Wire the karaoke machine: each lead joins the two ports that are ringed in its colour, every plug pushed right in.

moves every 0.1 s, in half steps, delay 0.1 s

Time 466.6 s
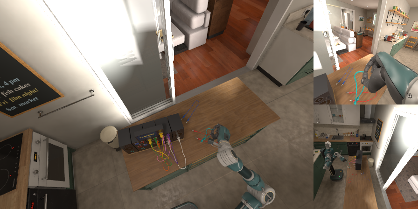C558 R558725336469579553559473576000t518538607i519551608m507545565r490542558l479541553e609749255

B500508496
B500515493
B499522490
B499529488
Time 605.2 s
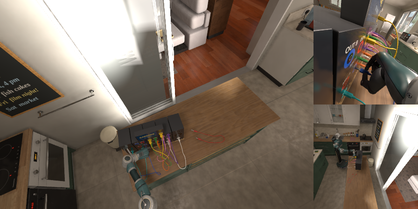C558 R436813333514589543592472527002t517534607i518556609m506546563r490543556l478542551e452765236

Rt502512494i503488492
hold
R498498496
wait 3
Rt502511495
R499498498503500501500t502512494
R497498499507500501500i503487491
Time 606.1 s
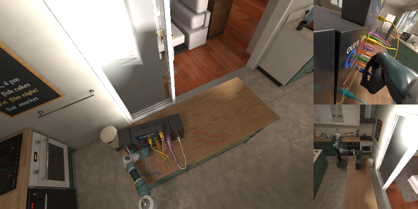C558 R436813333514589543592472528002t518534607i518556609m506546563r490543556l478542551e452765236

R497498499508500503500
R496498502505500502500
R496498504t502513494
R493498508502500499500t503515492i504485489
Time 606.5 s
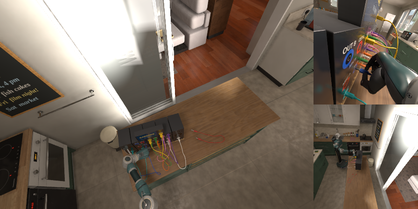C558 R436813333513588546592472526002t517534607i518556609m506546563r490543556l478542551e453765236

R494498510502502499500t503518491i504483488
R494498510t503520489i504481486
R494498510t504522487i505479484
R493498513501502502500t505524484i506477481
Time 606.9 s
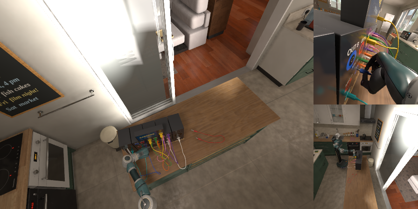C558 R436813335514587547593472525002t517534607i518556609m506546563r490543556l478542551e451766236

R493498513t506525484i506476480
R492498515502502499500
R494498514502502499500
R493498513
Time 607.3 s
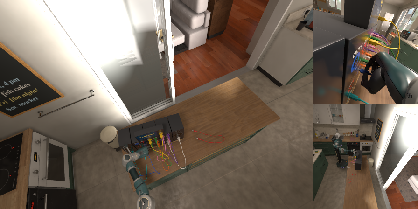C558 R435813336514587547593472524002t517534607i518556609m506546563r490543556l478542551e448766237

R493498513
R494498510500502500500
Rt505525483i506477481
hold
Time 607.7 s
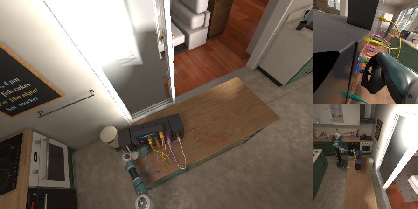C558 R435813337515587547593472523002t516534607i518556609m506546563r490543556l478542551e446766238

hold
Rt505524484i506477482
R496498504t502512494i502488493
R496500500t500499500i500499500
Ri499501500
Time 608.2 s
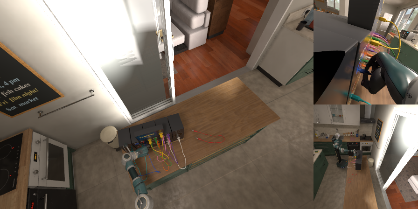C558 R435813337515587547593472522002t516534607i519557609m506546563r490543556l478542551e446766238

R495498498t501498500i498501499
R495494494t500497500i499502499
R496488488t500496500i499503499
R497476477t500492500i498510499m500499505r500499502l500500502
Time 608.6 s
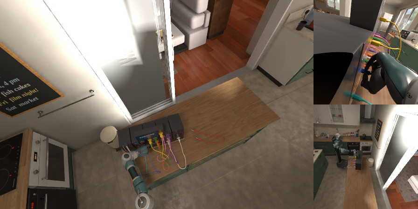C558 R434812338515587547593472523005t516532606i518559609m506546563r490543556l478542551e446766238

R499466462t501495500i499509499m500499506r500498506l501498505
R503462447t501498500i499505499m500500506r500499504l500499503
R504464442m500500505r500499507l501498505
R504472451m500499505
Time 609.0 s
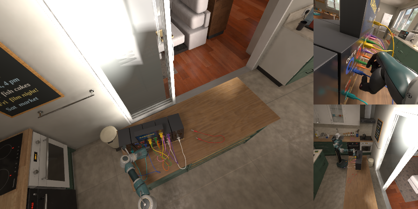C558 R434807331515587547593472523016t517526606i517568608m506545569r490541560l478540555e453762236

R501480466500500500500r500499505l501499504
R499492480m500499502
R496496493
hold
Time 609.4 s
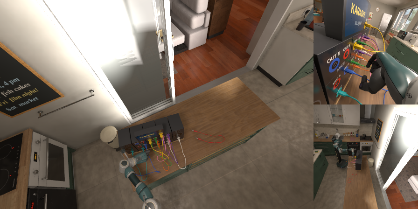C558 R435803324515587547593472523015t517526606i517568608m506544574r490540566l479539559e459760232

hold
hold
hold
R500486491501498502500
R504472485501494502500
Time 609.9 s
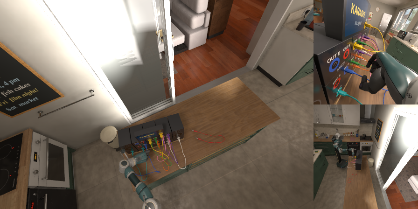C558 R435803324514587547593472523014t517526606i517568608m506543574r490540566l479539559e459760232

R508448471500490504500
R513430460498484505500
R521410453499480507500
R529402450497478508500
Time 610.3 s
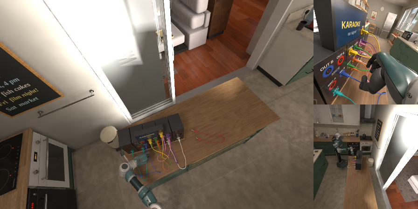C558 R438791318508587548592475531014t517526606i517568608m506543574r490540566l479539559e466756227

R537400448498478510500
R542402450498478510500
R543410456499480507500
R538420461499482507500
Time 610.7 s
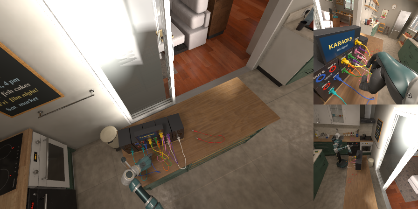C558 R445771308494588547587481545014t517526606i517568608m506543574r490540566l479539559e479749214

R528442470498486505500
R517462480499492503500
R504482491
R498494496500498500500
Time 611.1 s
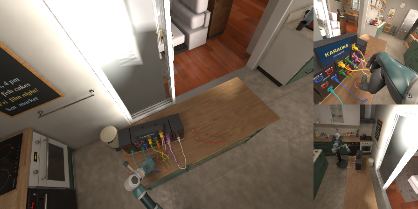C558 R451760303488588546584484552014t517526606i517568608m506543574r490540566l479539559e486747205

hold
hold
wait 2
B500499500
R499498498 B500495501
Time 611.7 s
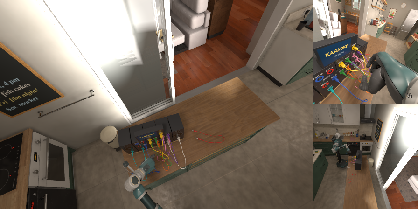C558 R451760303487588546584484553014t517526606i517568608m506543574r490540566l479539559e486747205

B501490503
B502484505
B503479506
B503474507
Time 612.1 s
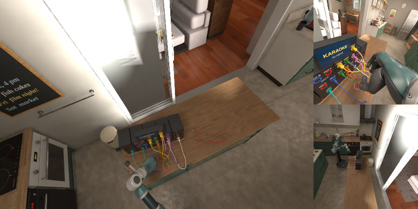C558 R454760304487588546583484553014t517526606i517568608m506543574r490540566l479539559e489747206

B504469509
B505465511
B505461512
B505457512
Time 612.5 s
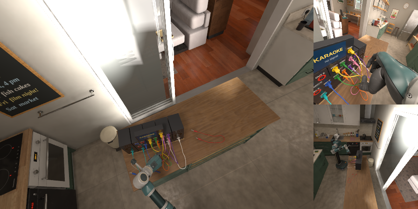C558 R463760307486588546582484556014t517526606i517568608m506543574r490540566l479539559e500747210

B506454513
B506451514
B507449515
B507447516
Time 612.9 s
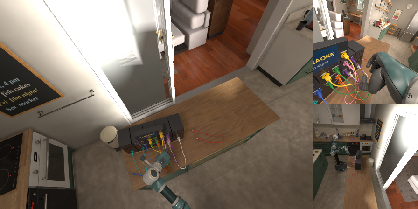C558 R476760312484588545579484559014t517526606i517568608m506543574r490540566l479539559e516747216

B507446516
B507446516
B507446516
B507446516
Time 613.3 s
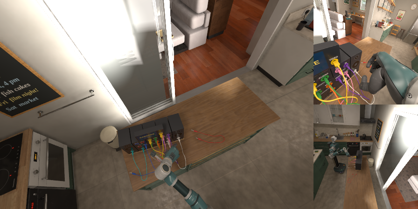C558 R490760319482588544577484562014t517526606i517568608m506543574r490540566l479539559e534747225

B507446516
B507448515
B507450515
B506453514
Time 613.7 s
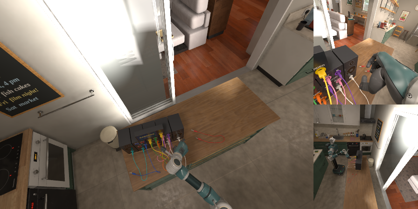C558 R504760326480588543574484566014t517526606i517568608m506543574r490540566l479539559e553746234

B505456513
B505460512
B505464511
B504468510
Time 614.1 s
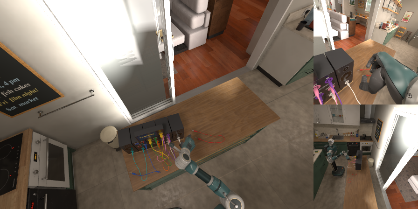C558 R515760332478588543571484568014t517526606i517568608m506543574r490540566l479539559e567746243

B503472508
B503477506
B502482505
B501488504
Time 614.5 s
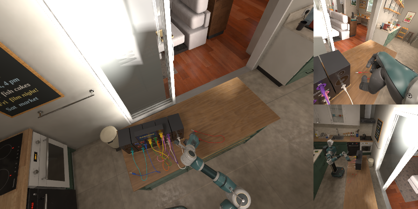C558 R522760337477588542570484570014t517526606i517568608m506543574r490540566l479539559e577746249

B501493502
hold
hold
hold
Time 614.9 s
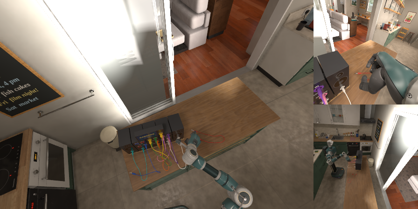C558 R523760338477588542569484570014t517526606i517568608m506543574r490540566l479539559e580746250

hold
hold
R507508501501498502500
R518518504499496503500
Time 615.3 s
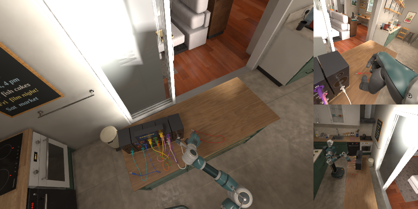C558 R523760338477588542569484570014t517526606i517568608m506543574r490540566l479539559e580746250

R538534512498492505500
R554548518498486510500
R570566523497482513500
R578572526497482513500
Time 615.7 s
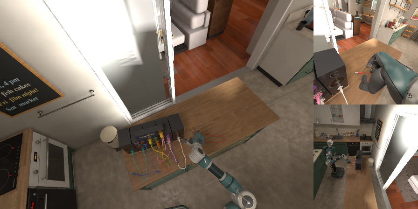C558 R532769341470587539565489576014t517526606i517568608m506543574r490540566l479539559e585751246

R579576528497482513500
R576578527498482514500
R569582526497484513500
R558586522498486510500
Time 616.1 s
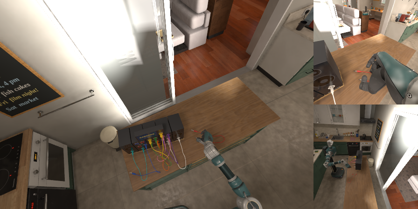C558 R548785347457584532555497583014t517526606i517568608m506543574r490540566l479539559e592758238

R543594519
R532600515499496503500
R521606512e495522507
R517608512e492520511
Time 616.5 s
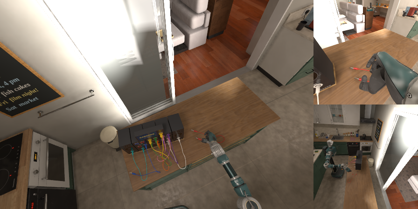C558 R556805351452583528550500587014t517526606i517568608m506543574r490540566l479539559e594764236

R516608510
R516606510
R513596509
R512584505
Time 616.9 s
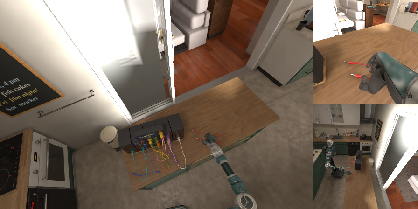C558 R560827354451583528550500587014t517526606i517568608m506543574r490540566l479539559e592769239

R506560504502500499500
R505538502
R500516500
hold
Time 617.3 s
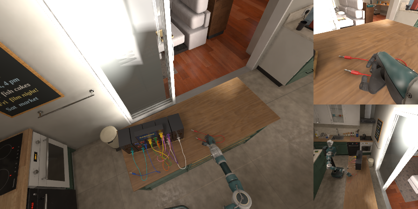C558 R562839355451583528550500587014t517526606i517568608m506543574r490540566l479539559e589774242

hold
hold
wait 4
R484502504500496500500
R471510510500492500500
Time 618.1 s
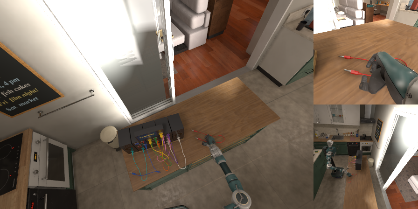C558 R562839355452583528550500586014t517526606i517568608m506543574r490540566l479539559e589774242

R461522515500490500500
R462528517500490500500
R471522513500492500500
R484516504
